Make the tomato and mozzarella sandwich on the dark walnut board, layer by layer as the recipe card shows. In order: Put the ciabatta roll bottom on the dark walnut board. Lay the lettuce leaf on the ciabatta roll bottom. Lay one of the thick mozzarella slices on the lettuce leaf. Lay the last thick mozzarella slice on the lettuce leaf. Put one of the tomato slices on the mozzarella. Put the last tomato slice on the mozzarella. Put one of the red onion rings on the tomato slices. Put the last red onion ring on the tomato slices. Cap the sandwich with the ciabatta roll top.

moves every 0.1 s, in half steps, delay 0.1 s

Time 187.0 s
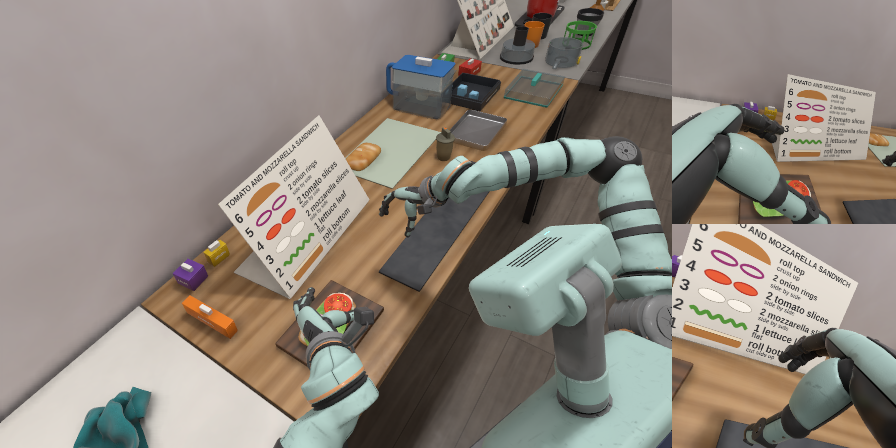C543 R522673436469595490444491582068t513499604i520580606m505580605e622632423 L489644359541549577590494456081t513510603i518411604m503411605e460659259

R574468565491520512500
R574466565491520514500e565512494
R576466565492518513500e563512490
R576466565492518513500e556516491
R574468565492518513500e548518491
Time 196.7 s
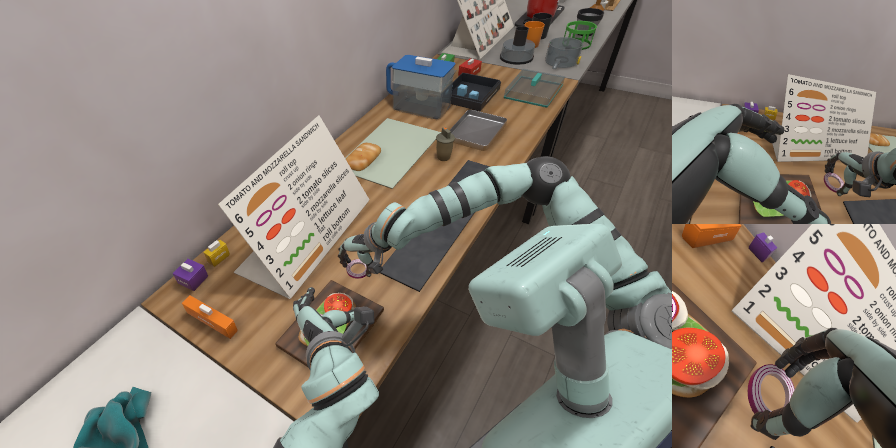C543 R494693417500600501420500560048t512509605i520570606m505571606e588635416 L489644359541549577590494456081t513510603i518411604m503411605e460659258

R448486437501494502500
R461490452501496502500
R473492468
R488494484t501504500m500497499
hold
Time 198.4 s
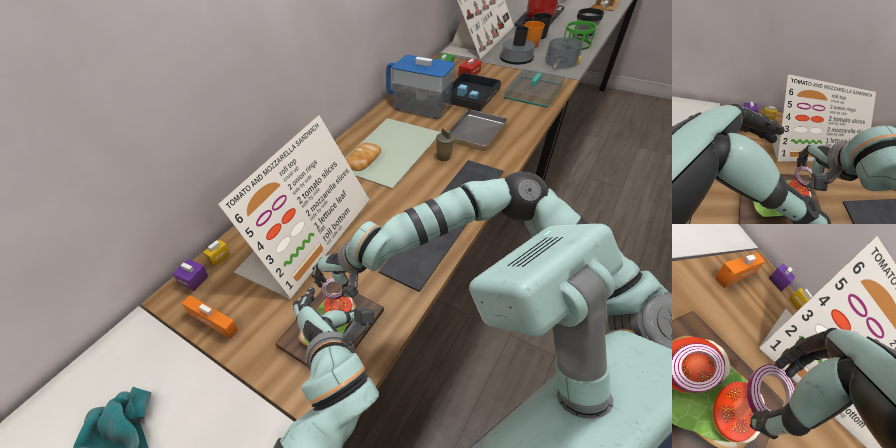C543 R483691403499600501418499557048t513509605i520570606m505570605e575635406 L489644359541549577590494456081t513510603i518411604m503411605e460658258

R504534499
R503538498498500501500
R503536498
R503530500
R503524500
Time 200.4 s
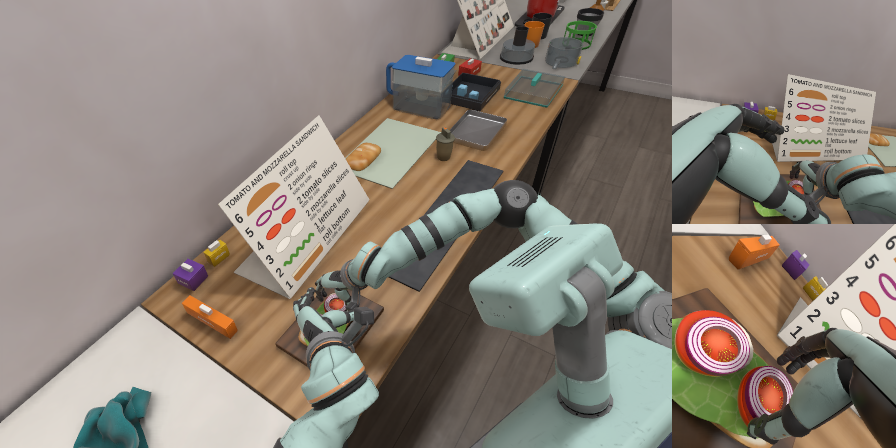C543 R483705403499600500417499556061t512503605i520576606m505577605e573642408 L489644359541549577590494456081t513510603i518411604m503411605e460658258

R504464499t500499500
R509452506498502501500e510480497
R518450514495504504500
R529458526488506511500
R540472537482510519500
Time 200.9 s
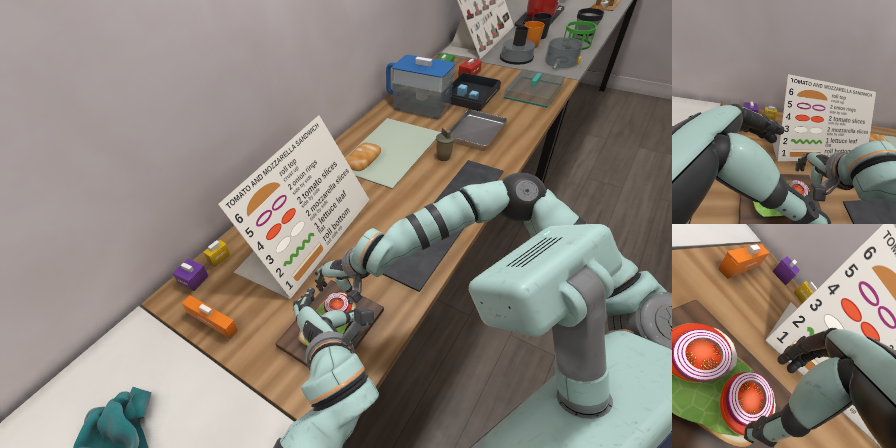C543 R484696405497600499418499557064t513501605i520577606m505578605e577637409 L489644359541549577590494456081t513510603i518411604m503411605e460658258

R544482542477514522500
R542484539477514522500
R539484536477514522500
R539486536477514522500
R541486534477514522500
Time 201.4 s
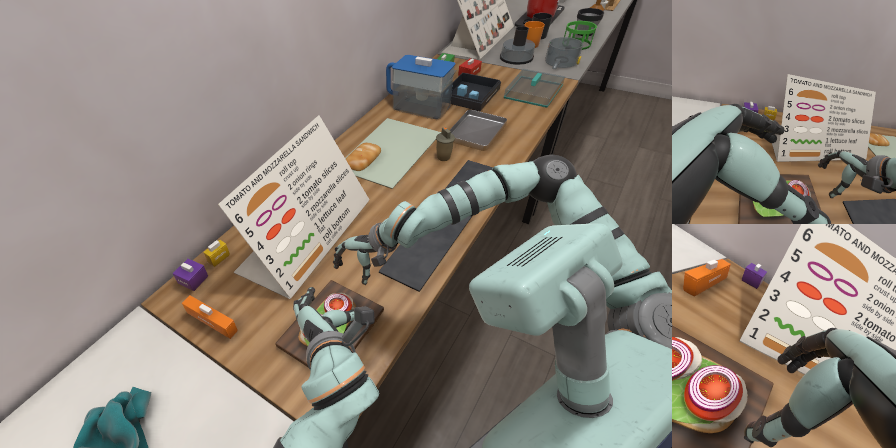C543 R494690415476595481426495567064t513501605i520577606m505578605e595637421 L489644359541549577590494456081t513510603i518411604m503411605e460659258

R541486534476512521500
R539488536476512521500e560520523
R539488536477514522500e558516517
R539486536478514521500
R539486536480512520500
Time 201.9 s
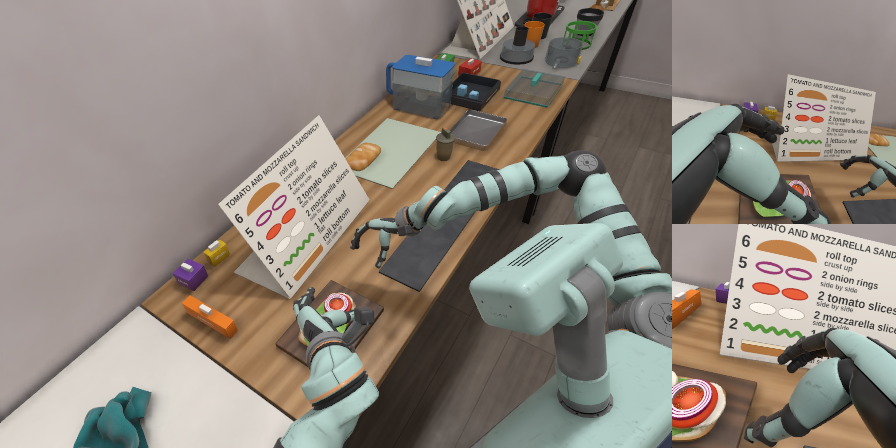C543 R503687424454582465437497577064t513501605i520577606m505578605e613642427 L489644359541549577590494456081t513510603i518411604m503411605e460659258

R533488528485508514500
R526492521490504510500
R514494509
R506496501498502501500
hold
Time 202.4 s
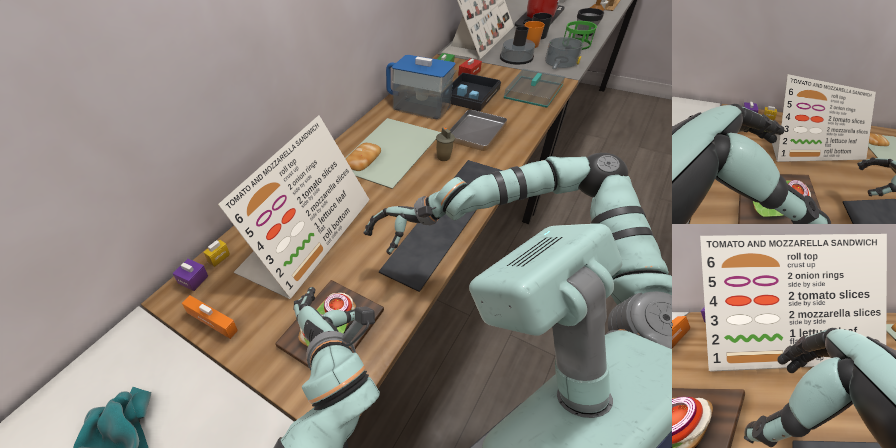C543 R510685431442571459442500581064t513501605i520577606m505578605e623645429 L489644359541549577590494456081t513510603i518411604m503411605e460659258

hold
R502498499
hold
Rt500499500i500502499
Rt500492499i499511497m500506499
Rt500480494i499522491m499517495
Rt499474489i498526488m499524491
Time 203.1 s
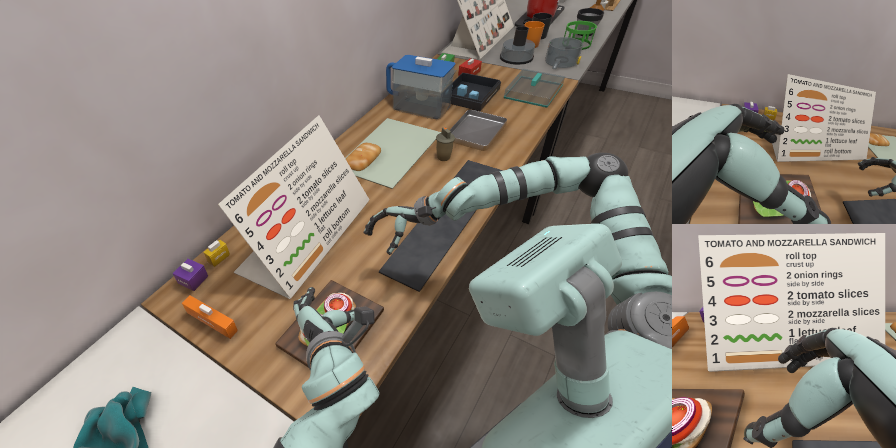C543 R510685431442571460443500582068t513499605i520580605m505579605e623645429 L489644359541549577590494456081t513510603i518411604m503411605e460659259

Rt498476486i498522487m498524489
Rt499486490
Rt501494494m499510493
Rt502498496
Rt501499498m500503498
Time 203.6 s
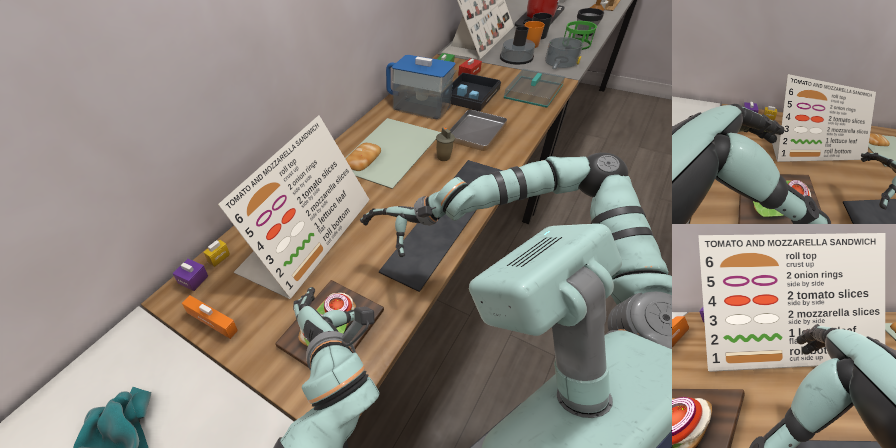C543 R510685431442571460443500582081t512470591i518609590m503608593e623645429 L489644359541549577590494456081t513510603i518411604m503411605e460659259

Ri500501500 B501499500
B503495502
B505489504
B508484505
B511478506
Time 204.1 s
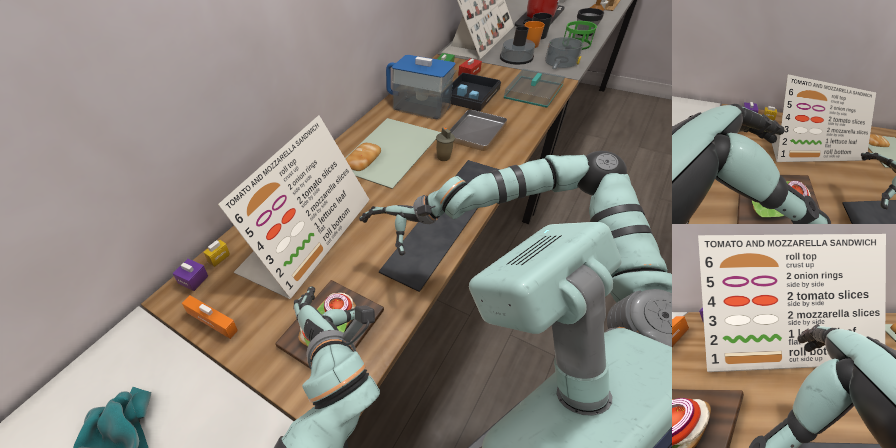C543 R510684432442571459442500582081t513469589i518610590m503611591e624645432 L489644360541548577590494456081t513510603i518411604m503411605e462659260

B514473508
B517468510
B520463512
B522458513
B524454514
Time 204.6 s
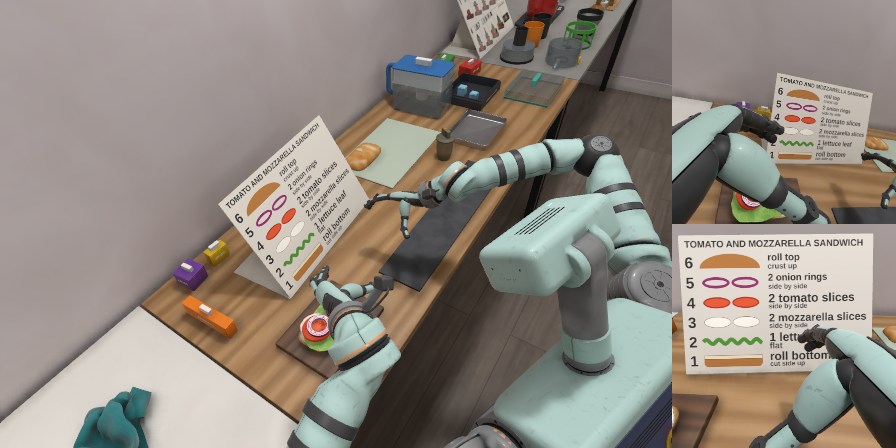C543 R514685446444571457440500580081t513469589i518610590m503611591e627645449 L495644373538549579591494459081t513510603i518411604m503411605e471658271

B526451516
B528447517
B529444517
B531441518
B532439519
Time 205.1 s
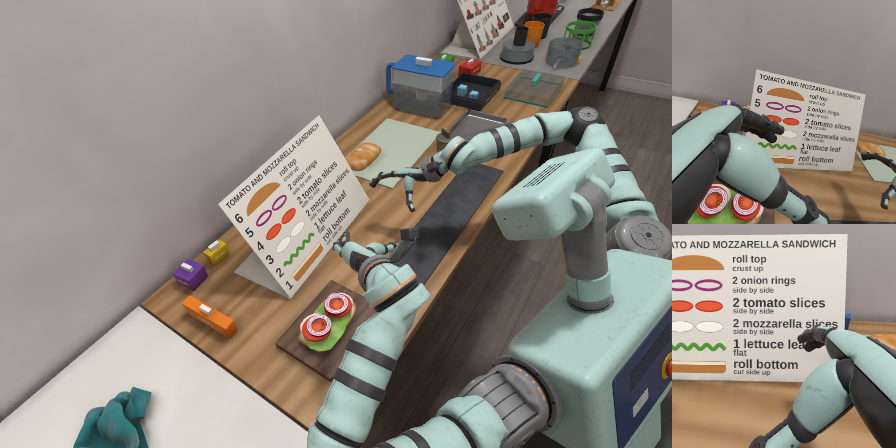C543 R519685469446571454435500576081t513469589i518610590m503611591e632645478 L505644394533549581594494465081t513510603i518411604m503411605e487659292

B533438520
B534437520
B534437520
B534436520
B534436520
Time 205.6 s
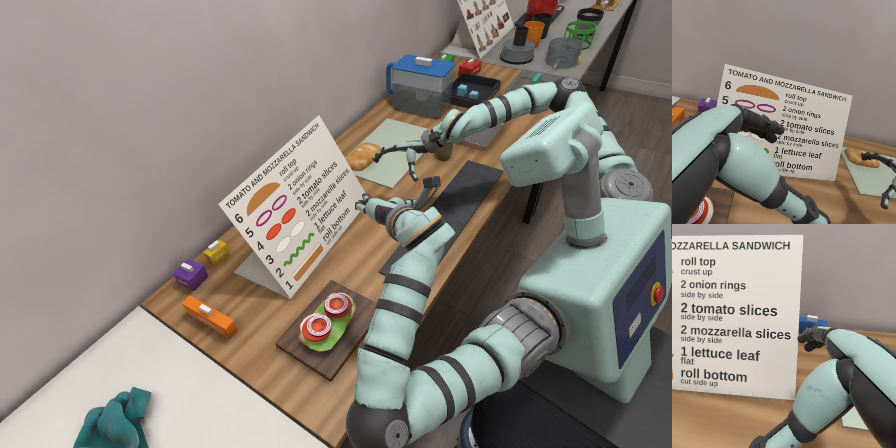C543 R524685497450571450429500571081t513469589i518610590m503611591e636645515 L515644422527549583596494472081t513510603i518411604m503411605e505659319

B533438519
B532439519
B532440519
B531443518
B529446517
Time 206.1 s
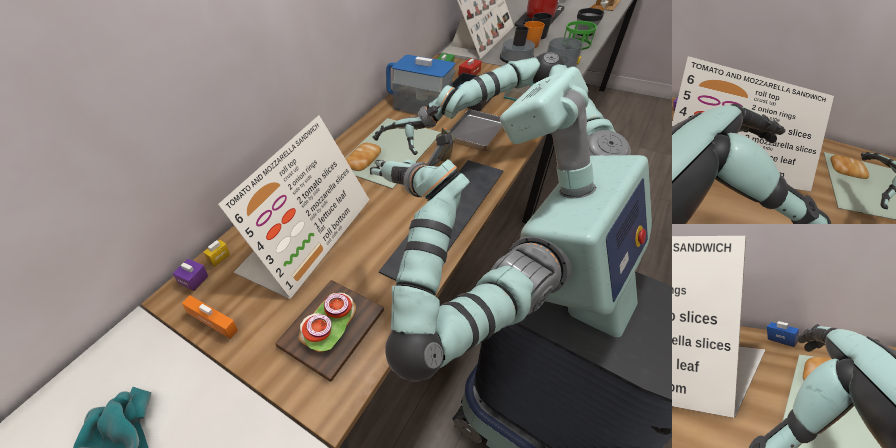C543 R526685526454571446424500565081t513469589i518610590m503611591e636645553 L524644451521549585598494480081t513510603i518411604m503411605e521659347

B527449516
B525453515
B523456514
B520461512
B518466511
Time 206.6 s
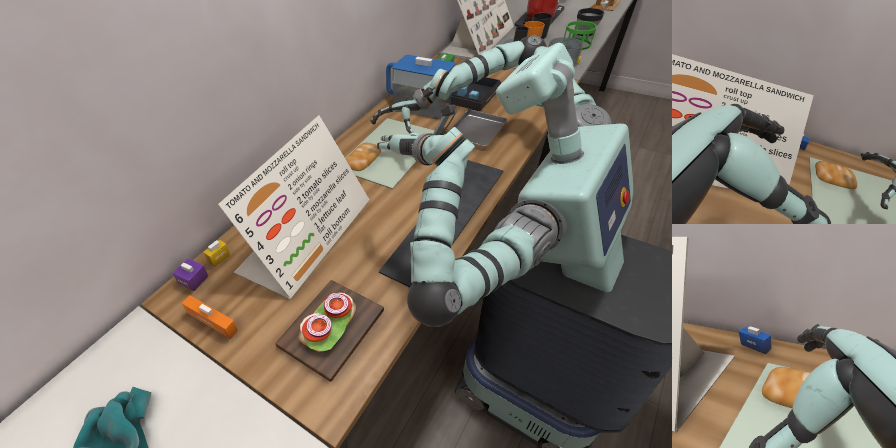C543 R527685550457571444420500560081t513469589i518610590m503611591e635645582 L528644474515549586599494486081t513510603i518411604m503411605e532659370

B515470509
B512475507
B510481506
B507487505
B504492503
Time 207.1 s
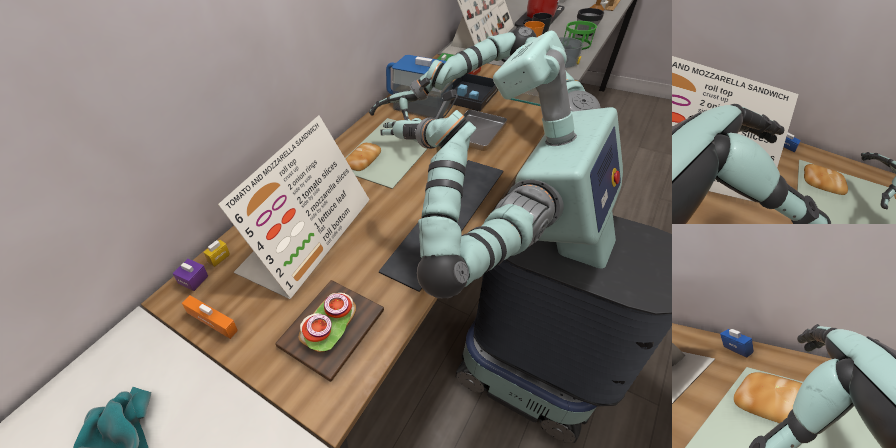C543 R527685563459570442418500558081t513469589i518610590m503611591e633645599 L531644488512549586599494489081t513510603i518411604m503411605e537659383

hold
hold
R492510499t500501501i500498502m500499501
R477528502501500502500t500506505i500492506m500493505
R460548507502500503500t500511509i500487509m500488509
